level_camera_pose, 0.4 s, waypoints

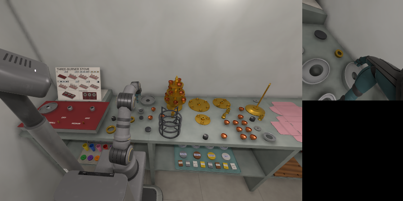R -141 702 938, 1 100 -2, 4 2 100, 81, tips 13 -18 99, 18 97 100, 3 98 100. Base. Camera 1678, -3 61 79, 100 4 0
R465676485501600498504502600081t500500500i500500500m500500500 B500500500

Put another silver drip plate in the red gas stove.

R480685504500600500508500600081i500500499
